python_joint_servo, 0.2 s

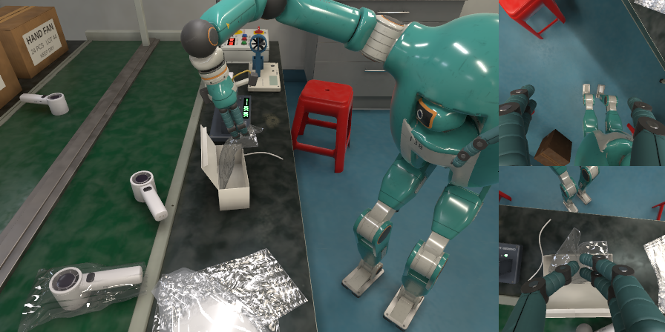R joints 131 77 -102 75 -53 96 148, 535 -321 185, -26 18 -95, 59 81 -1, 0, tips 0 -12 146, 12 5 146, -12 3 148. L joints 133 78 -71 115 -62 101 -19, 419 182 275, 0 0 -100, 0 -100 0, 126, tips 0 75 145, 12 -74 147, -12 -74 147. Torso joints 361. Camera 997 194 637, -54 -56 -63, -72 69 0
right.servo_j([2.292, 1.344, -1.781, 1.305, -0.933, 1.681, 2.591])
right.gripper.move(0.000)
right.move_thumb(0.000, -0.012, 0.146)
right.move_index(0.012, 0.005, 0.146)
right.move_middle(-0.012, 0.003, 0.148)
left.servo_j([2.322, 1.354, -1.231, 2.014, -1.077, 1.767, -0.324])
left.gripper.move(0.126)
left.move_thumb(0.000, 0.075, 0.145)
left.move_index(0.012, -0.074, 0.147)
left.move_middle(-0.012, -0.074, 0.147)
torso.move(0.361)

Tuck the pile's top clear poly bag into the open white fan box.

right.servo_j([2.277, 1.393, -1.811, 1.411, -1.034, 1.543, 2.637])
right.move_thumb(0.000, -0.002, 0.142)
right.move_index(0.012, -0.001, 0.144)
right.move_middle(-0.012, -0.006, 0.144)
left.servo_j([2.322, 1.353, -1.231, 2.013, -1.077, 1.767, -0.324])
